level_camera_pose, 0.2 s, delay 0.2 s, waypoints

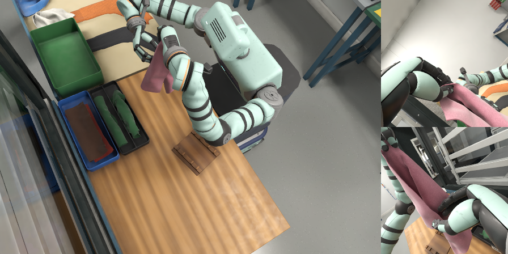R -46 802 615, 82 29 -49, -51 0 -86, 17, tips 13 25 104, 18 55 106, 4 54 105. L -22 662 562, -28 79 55, 26 61 -74, 0, tips 14 -38 103, 20 -44 105, 4 -42 104. Base. Camera 1938, 8 91 40, 100 -8 0
R488700404582529451449500414017t500500500i500500500m500500500 L494665391472579555526561426000t500500500i500500500m500500500 B500500500

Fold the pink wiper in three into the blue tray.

R492701402582529451449500414018 Lt502484493i497512494m500503498 B500499500
